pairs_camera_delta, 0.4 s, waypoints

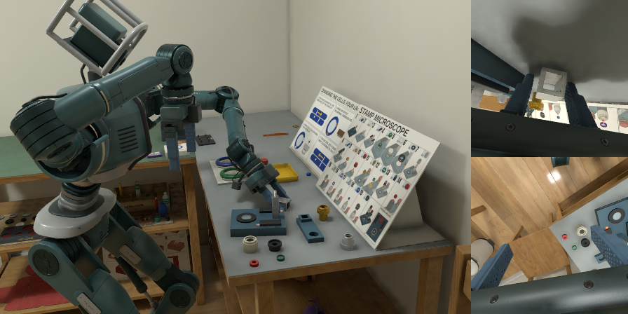R -115 -4 1009, 5 94 33, 20 -33 92, 110. L 141 139 1375, 63 77 -14, 55 -31 78, 44. Base. Camera 616, -5 -94 -33

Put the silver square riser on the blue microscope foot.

L: position x=+0 y=+0 z=+0 grip=-24
